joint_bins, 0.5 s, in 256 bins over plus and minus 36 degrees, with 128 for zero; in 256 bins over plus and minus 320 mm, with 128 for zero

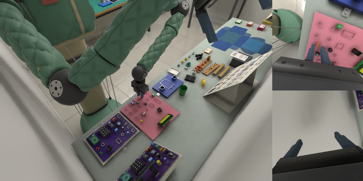R joints 67 -4 -49 93 -4 -116 -41, 863 150 1493, 78 -27 -57, -58 4 -81, 110. L joints 47 51 -97 119 44 -71 -3, 466 199 837, 0 0 -100, 99 16 0, 20. Torso joints 944. Camera 982 -190 1649, -53 37 -76, 62 78 -6

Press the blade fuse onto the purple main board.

128 128 128 128 128 128 128 255 124 125 127 120 124 133 127 46 128
